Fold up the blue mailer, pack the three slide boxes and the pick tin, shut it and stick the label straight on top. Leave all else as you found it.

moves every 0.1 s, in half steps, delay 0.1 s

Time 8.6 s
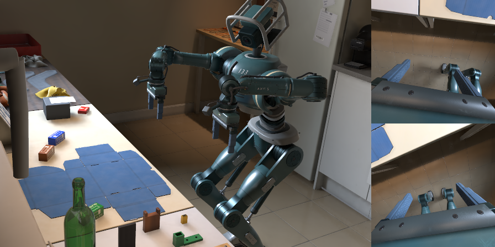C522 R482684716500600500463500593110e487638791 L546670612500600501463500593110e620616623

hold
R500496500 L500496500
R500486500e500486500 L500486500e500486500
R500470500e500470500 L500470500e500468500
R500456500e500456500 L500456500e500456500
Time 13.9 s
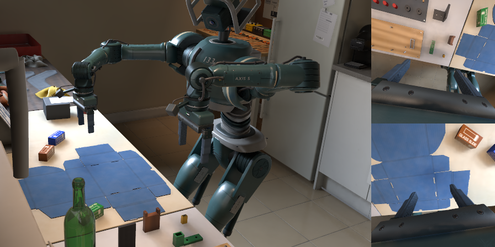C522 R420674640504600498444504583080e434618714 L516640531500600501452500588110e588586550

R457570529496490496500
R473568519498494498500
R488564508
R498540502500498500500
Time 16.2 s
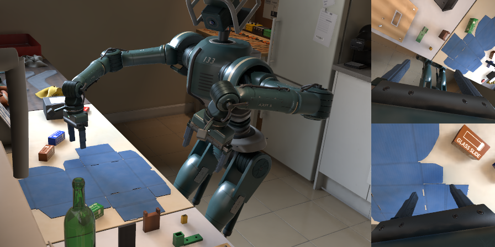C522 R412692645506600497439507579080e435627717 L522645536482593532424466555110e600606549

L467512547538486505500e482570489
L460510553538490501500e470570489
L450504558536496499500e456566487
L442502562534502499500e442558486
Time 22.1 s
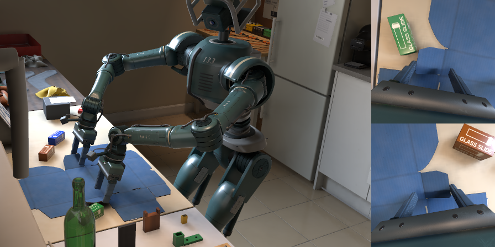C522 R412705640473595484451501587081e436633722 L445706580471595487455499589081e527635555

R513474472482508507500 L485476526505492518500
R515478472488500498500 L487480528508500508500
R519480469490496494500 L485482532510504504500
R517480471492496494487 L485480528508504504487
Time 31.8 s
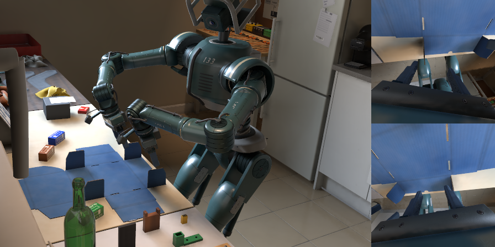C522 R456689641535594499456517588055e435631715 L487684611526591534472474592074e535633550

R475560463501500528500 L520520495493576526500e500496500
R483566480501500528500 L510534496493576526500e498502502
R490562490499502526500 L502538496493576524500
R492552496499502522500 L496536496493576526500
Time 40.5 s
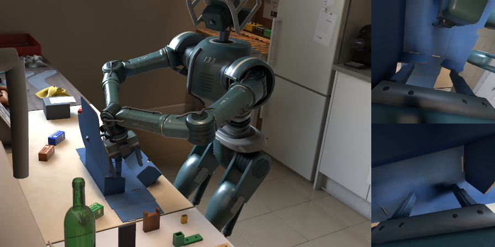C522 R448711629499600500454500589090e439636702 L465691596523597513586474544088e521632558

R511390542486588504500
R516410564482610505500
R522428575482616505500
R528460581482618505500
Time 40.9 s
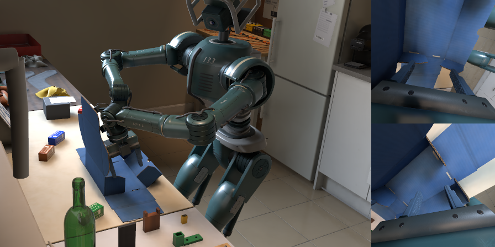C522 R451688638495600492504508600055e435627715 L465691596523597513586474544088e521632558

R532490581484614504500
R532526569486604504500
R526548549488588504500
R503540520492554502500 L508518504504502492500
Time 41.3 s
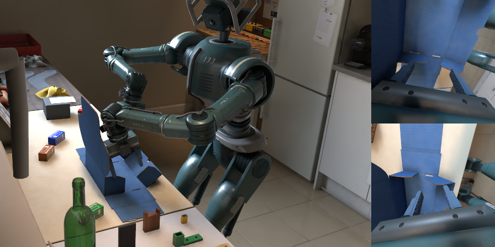C522 R457685655483598488574521564051e436629730 L465691596523597513586474545088e521632558

R476520495
R449504476
R437496468
R435504468
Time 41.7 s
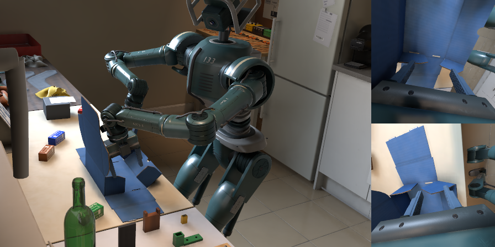C522 R454689655479597489587523544051e437633731 L466691596523597512586474544088e521632558

R445514472
R453520477
R461524481 L508518504502500494500
R470524487 L508524504496500506500e510502494
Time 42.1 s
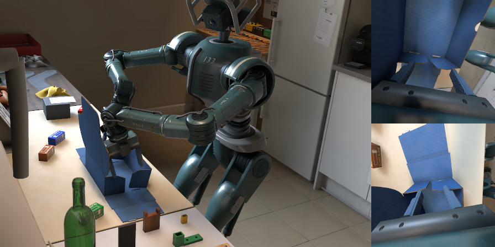C522 R442690649480597489587523544051e436632728 L466691596522597512586474544088e521632558

R482522491 L508530504491502518500e522500485
R492518496 L508534504487502524500
L506534502487500524500
L506530502492500514500
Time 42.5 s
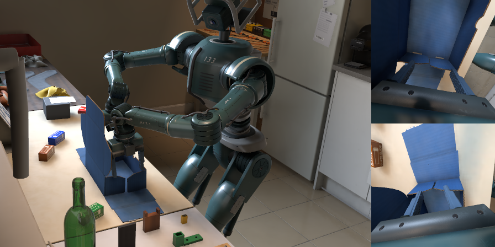C522 R438692647480597490587522544051e436632727 L466693596507600504589492546088e526631554

L506524502
hold
hold
R500458496498500502500 L504528502
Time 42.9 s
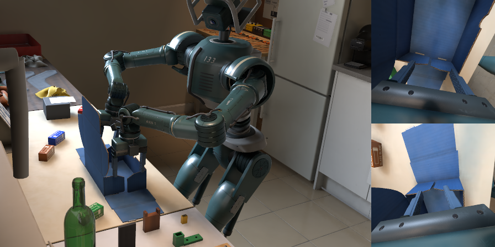C522 R438692647481598490587522545051e436632727 L466694596500600501589500546087e528631553

R506398492498500500500 L502530500
R514360490496500494500
R516360492496500486493e492434498
R512364488495498482500
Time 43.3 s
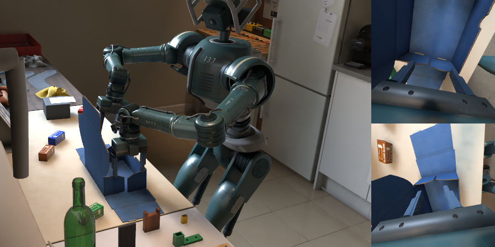C522 R440674646482598488587521544051e435625726 L466694596500600501589500546087e528631553

R505364482495498482500
R497368474495498482500
R487376468495498482500
R469390459493498482500
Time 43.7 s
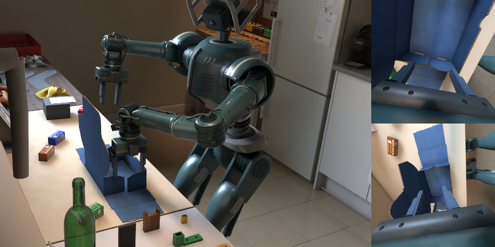C522 R442645643494599484589512544044e434612723 L466694596500600501589500546087e528631553

R451406453493498482500e507446456
R429442454495498482500e509452460
R415484457496500484500
R431538462496500488500
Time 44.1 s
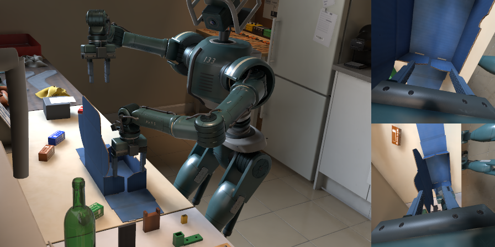C522 R433625635508598480589502546044e435601714 L466694596500600501589500546087e528631553

R459576467496500492500
R485594472
R501592476500500500486
R507576482
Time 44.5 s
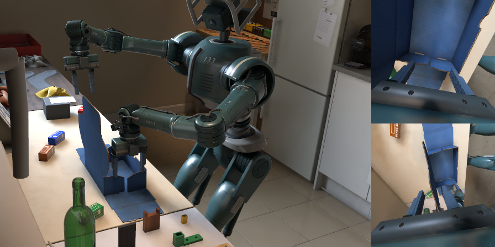C522 R424637628514596478589497546044e435607709 L466694596500600501589500546087e528631553

R506560486500500500476
R504540490
R502526492500500500478
R498514496
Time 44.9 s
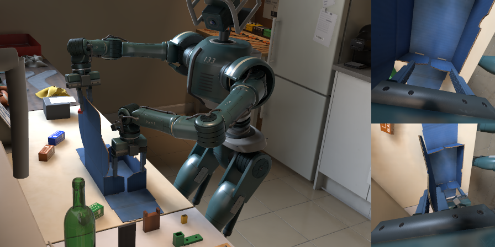C522 R425649625514597478589497546017e435614708 L466694596500600501589500546087e528631553

hold
hold
hold
hold
R484506490500500500500
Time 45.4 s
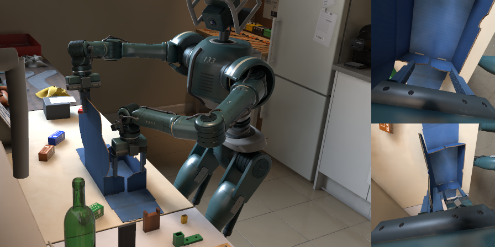C522 R426650625514597478589498546002e435614708 L466694596500600501589500546087e528631553

R467510483498500502500
R457514477496500510500
R453520475491500518500
R453528475487500526500
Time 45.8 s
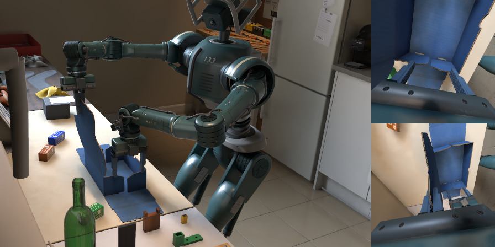C522 R420651622510597476589502546002e435614705 L466694596500600500589500546088e528631553

R453534477483500533500
R455540477481500537500
R457544479481500539500
R463546483481500541500
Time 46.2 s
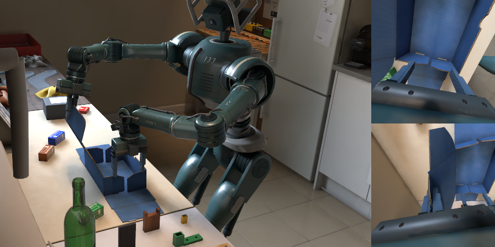C522 R411655617487592464585529544002e435616708 L466694596499600501589500546088e528631553

R470546487479500541500
R478544489479500543500
R484540492479500545500
R492532498479500545500
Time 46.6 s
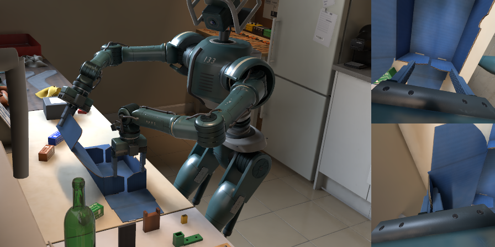C522 R405661614459576450570561535002e434621716 L466694596500600501589500546087e528631553

R500522500479500543500
R502516502489500526500
R500512500498500508500
R500512500
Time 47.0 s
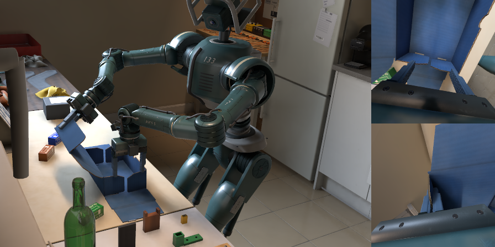C522 R405663614442556441552581526002e435629721 L466694596500600501589499546087e528631553

R500512500502500498500
hold
R500510500504500496512
R504498504508500486500
R512478508513500476520
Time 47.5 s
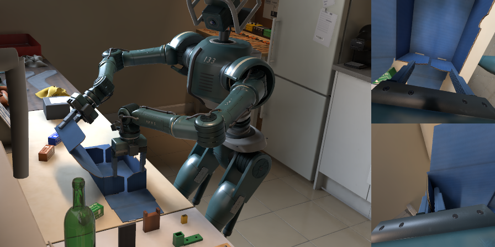C522 R406664614443558442553580527013e435629721 L466694596500600501589500545087e528631553

R529456519515500470500
R547442533517500467517
R555428542517500467500
R555420544515500470513
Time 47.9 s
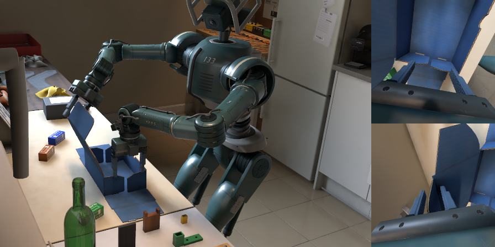C522 R413654620457575449569563535040e434620722 L466694596500600501589500545087e528631553

R543426541511500476500
R537440539510496484517e505456520
R558476562514476494500e508476552
R581512594518456499500
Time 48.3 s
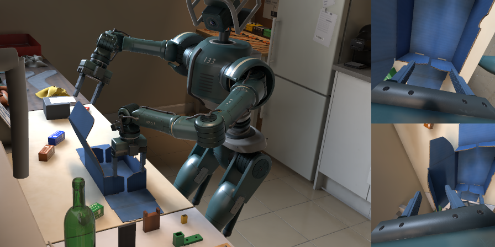C522 R424639630470584455576549542063e434610726 L466694596500600501589500545087e528632553

R574548614518446503500
R548576615518442503500
R511598602520442503500
R483610589520442503500
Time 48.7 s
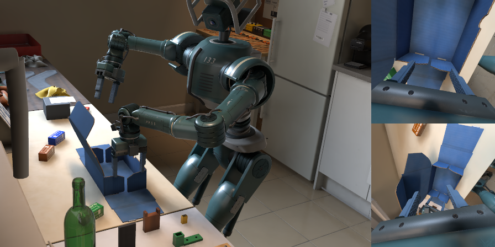C522 R437648650483589457555545570066e439613747 L466694596500600501589500545087e528631553

R468614577520442503500
R462612567520444503500
R462608557520442503500e510520516
R463606547518442505500e502518500
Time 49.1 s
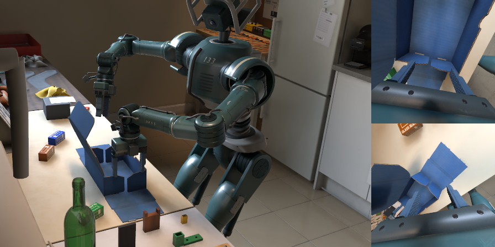C522 R432671667497594466520534592066e445621760 L466694596500600501589500545087e528631553

R469600537518442505500
R475596527520442505500
R480588517520442505500
R486580512518444505500
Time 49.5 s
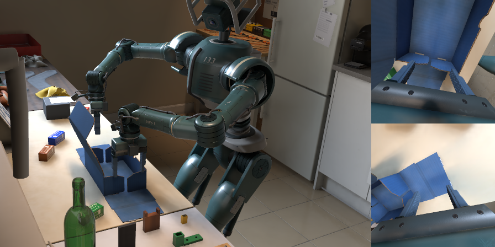C522 R425694676506598481473519594066e444625757 L466694596500600501589500545087e528631553

R492570508516452504500
R496560504512462504500
R498546502508478502500
R498536500
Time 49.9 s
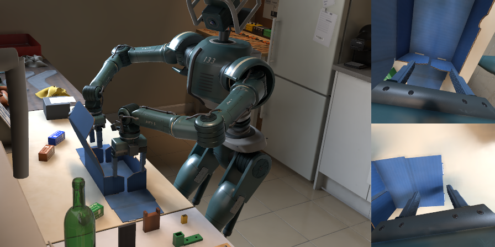C522 R424708678507600494444509582066e442631750 L466694596500600501589500545087e528631553

R498522498
hold
hold
R504504490
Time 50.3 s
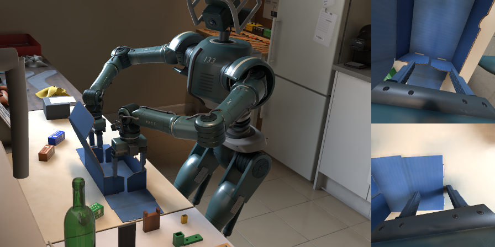C522 R424711678506600495443508582066e441632748 L466694596500600501589500545087e528631553

R507504480
R509502476
R507502480496498500500
R506500484494498504500
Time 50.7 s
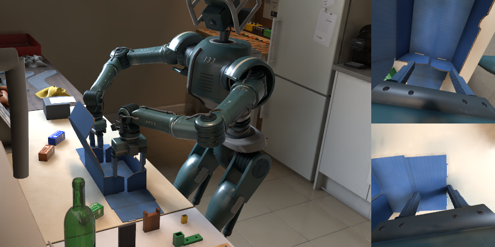C522 R424711676506600496443507582067e441633746 L466694596500600501589500545087e528631553

R506496484490498508500
R506492484484498516500
R508492484477498527500
R508492484473498533500
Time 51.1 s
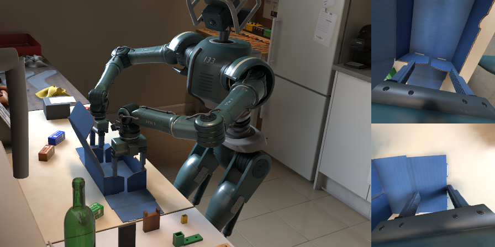C522 R424710676498600492443505582068e442632749 L466694596500600501589500545087e528631553

R508490484469500535500
R505488482469506533500
R505488482471510529500
R507490482478506517500
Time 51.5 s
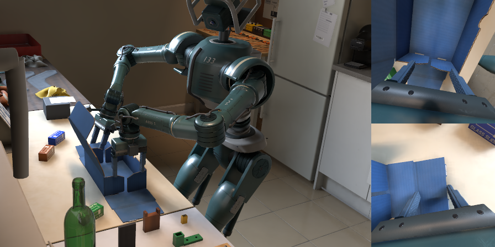C522 R424708675469591474445505583068e447633759 L466694596500600501589499545087e528631553

hold
hold
hold
R510488486488510498500
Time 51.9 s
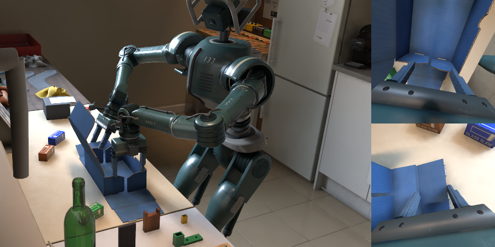C522 R424707674463588469446506584068e449634762 L466694596500600500589499545087e528631553

R512476486478522499500
R512468484480526497500
R508464484486524492500
R503458478490526486500e488486488
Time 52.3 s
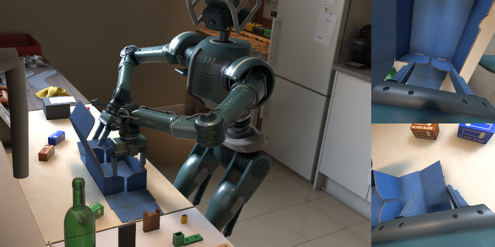C522 R425702673457584467460515590067e450634763 L466694596500600501589499545087e528631553

R501452476489530480500
R499440470481546479500
R495434466475566477500
R497432464467582475500
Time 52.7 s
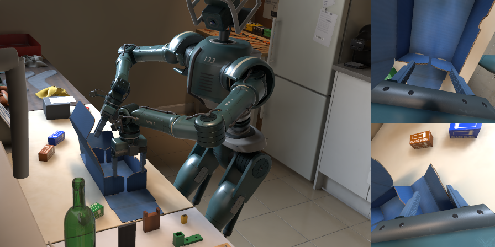C522 R425691669460586470489528595066e447631760 L466694596500600501589499545087e528631553

R501434464463592475500
R513442464461596475500
R523450459461594477500
R535462455469576481500e476512437
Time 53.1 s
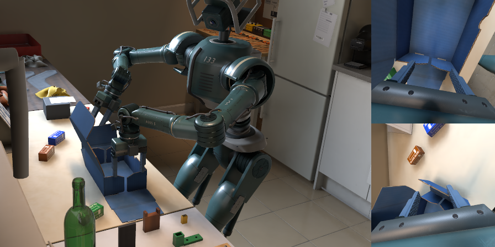C522 R426677662457587475553547571066e443633752 L466694596500600501589499545087e528631553

R541476453478554487500
R535500453488530494500
R523524457496510498500
R511546468506492496500
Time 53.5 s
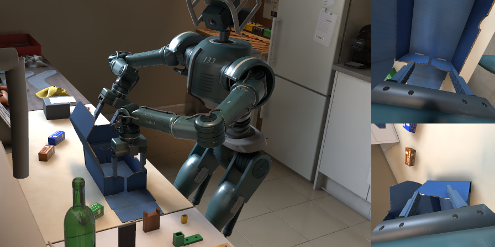C522 R434674653456587477576549543066e439636738 L466694596500600501589499545087e528631553

R505556476516480492500
R503552480526462491500
R503544478530444495500
R503536476532430497500
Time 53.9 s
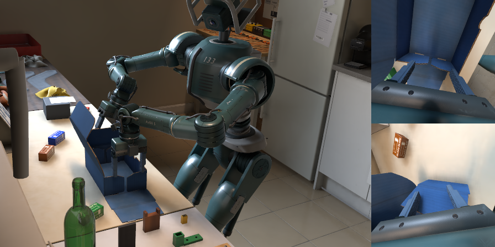C522 R436683648463591481570541558066e439639732 L466694596500600501589499545087e528631553

R503534474532422499500
R505536472532414501500
R505538474532410503500
R505540478528412505500
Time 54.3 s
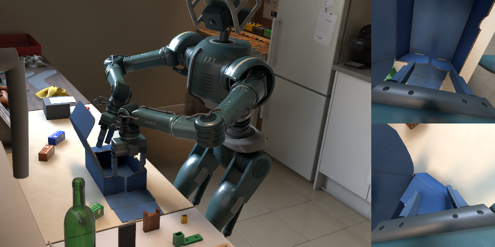C522 R436691643472595486519520596066e437637725 L466694596500600501589499545087e528631553

R505542482524416507500
R498548490520428509500
R492550494516442508490
R482546501510466504500
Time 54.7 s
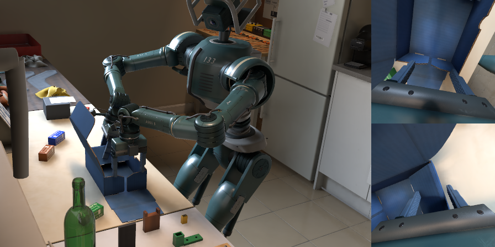C522 R437699640474596487468504595066e436636720 L466694596500600501589499545087e528631553

R476540503504488500479
R476532505
R480524507500500500485
R484512510
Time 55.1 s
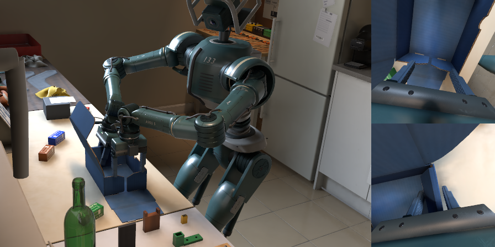C522 R433707640475596487454500589040e437637720 L466694596500600501589499545087e528631553

R486504512500502502484
R486500514
R486498514502502502490
R490498508504500502490
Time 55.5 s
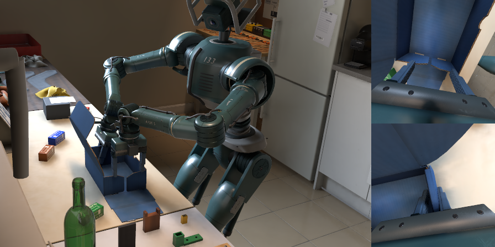C522 R432707642475596485454502589020e437638722 L466694596500600501589499545087e527631553

R490496506504500502490
R492498502504500502492
hold
hold
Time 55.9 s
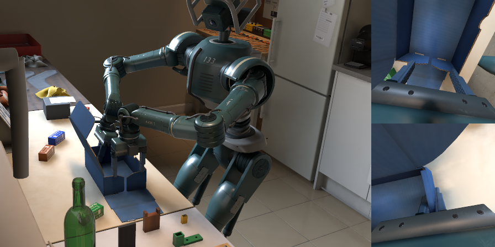C522 R431707643475596487454500589009e437637723 L466694597500600501589499546087e527631553

hold
R496498498500500500497
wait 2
R496508498492500512500
R496516498489500522500
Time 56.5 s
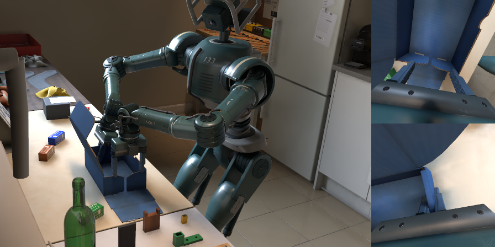C522 R431707643474596487455500589009e437637722 L466694596500600501589499546087e527631553

R498526500491498518500
R502538502
R506542504500498504500
R506546504502498500510
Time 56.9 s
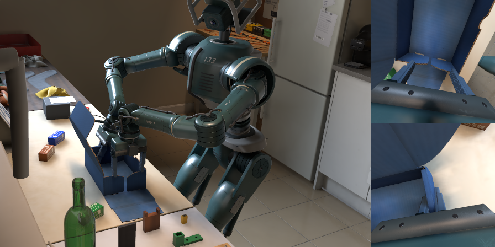C522 R430707642463591481455501589009e437638724 L466694597500600501589499546087e527631553

R506548504502498498504
hold
R498532502
hold
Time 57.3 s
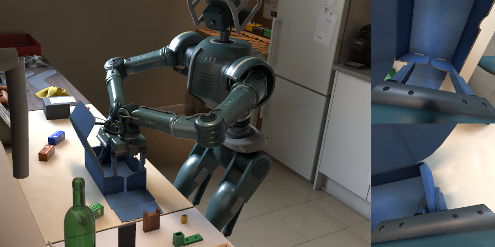C522 R431709642466592482454501589013e438639724 L466694597500600502589499546087e527631553

hold
hold
hold
R498512502498502506493 L504506496
R496494506 L504482496
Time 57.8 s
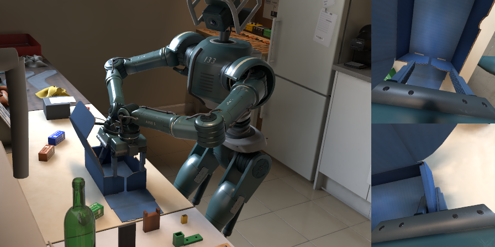C522 R431709642466592482454501589013e438639724 L466694597500600502589499546087e527631553

R492492516 L500462498
R485492526 L502454494500498502478
R485496528 L517472453500480500500
R489500520500500502497 L533498409502456498500e565488466
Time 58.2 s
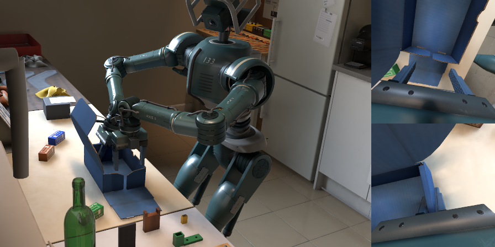C522 R429708647464592482455500589009e438638727 L467687595501600501588499547079e528629552

R494508510500500502497 L541528397504428498500e575502468
R498516504 L541552413504408496500e571514476
R500520504 L534572439506398496500
R500524504 L525580459506398496500
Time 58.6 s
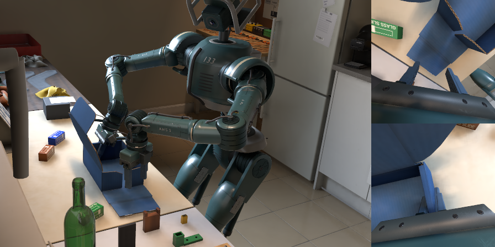C522 R428709648464591482455500589009e438638730 L475693575501600504549496587066e542629546

R500524504 L513578478504398496500
L504570492504402496500
L498554498504428498500
L498538500502458500500
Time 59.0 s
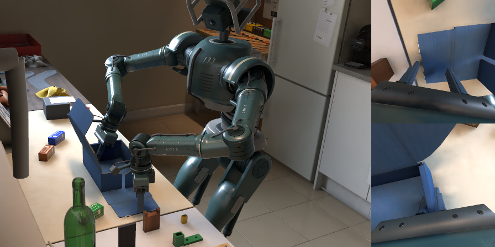C522 R428709648466592482455500589009e438638730 L478707571500600508487492599066e548636546

L498520500500482500500
Le498498500
hold
hold
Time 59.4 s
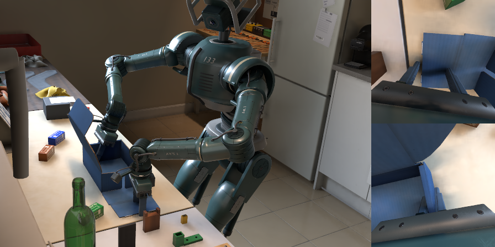C522 R428709648466592482455500589009e438638730 L477712571499600508468492594066e548638547

L496506506
L492506512
L490506514
L490504516
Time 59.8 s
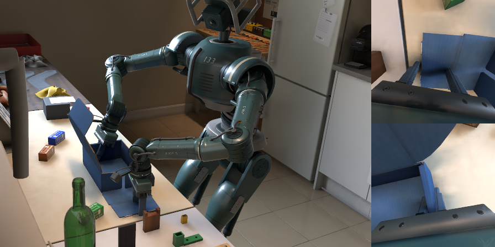C522 R428709648466592483455500589009e438638730 L477712572499600507467493594067e547638547

L492502516500502506500
L494498514498502512500
L494496512495504524500
L494492512491504534500
